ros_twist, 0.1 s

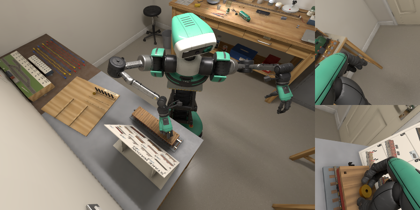R 475 -79 938, 5 0 -100, 94 34 5, 27, tips 15 26 124, 24 68 125, 6 68 125, -10 41 62, -21 40 57. L 240 539 1029, 0 0 -100, -90 -43 1, 96, tips 15 12 123, 21 -106 124, 4 -106 125, -13 -107 122, -28 -104 102. Base. Camera 844 -39 1826, -53 -13 -84, -16 99 -5

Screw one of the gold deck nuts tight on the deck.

right_twist: {linear: {x: 0.000, y: -0.004, z: 0.001}, angular: {x: 0.01, y: -0.02, z: 1.22}}
right_gripper: {position: 0.027}
right_thumb: {thumb_x: 0.000, thumb_y: 0.000, thumb_z: 0.000}
right_index: {index_x: 0.000, index_y: 0.000, index_z: 0.000}
right_middle: {middle_x: 0.000, middle_y: 0.000, middle_z: 0.000}
right_ring: {ring_x: 0.000, ring_y: 0.000, ring_z: 0.000}
right_little: {little_x: -0.003, little_y: -0.001, little_z: 0.014}
left_twist: {linear: {x: 0.000, y: 0.000, z: 0.000}, angular: {x: 0.00, y: 0.00, z: 0.00}}
left_gripper: {position: 0.096}
left_thumb: {thumb_x: 0.000, thumb_y: 0.000, thumb_z: 0.000}
left_index: {index_x: 0.000, index_y: 0.000, index_z: 0.000}
left_middle: {middle_x: 0.000, middle_y: 0.000, middle_z: 0.000}
left_ring: {ring_x: 0.000, ring_y: 0.000, ring_z: 0.000}
left_little: {little_x: 0.000, little_y: 0.000, little_z: 0.000}
cmd_vel: {linear: {x: 0.000, y: 0.000}, angular: {z: 0.00}}
